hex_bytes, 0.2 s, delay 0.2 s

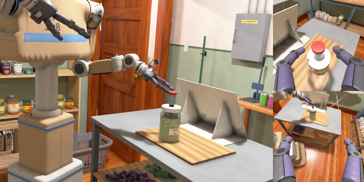R -197 32 919, 61 60 52, 70 -10 -71, 126, tips 0 -74 146, 0 74 147. L 172 269 1376, 80 51 -31, -35 -2 -94, 69, tips 0 44 146, 0 -42 147. Base. Camera 530, 1 20 98, 100 -7 0

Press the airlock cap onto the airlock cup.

8007FC7FE80080080000080080080080080080075F7FF6878008008005E0800800800800800800800800800
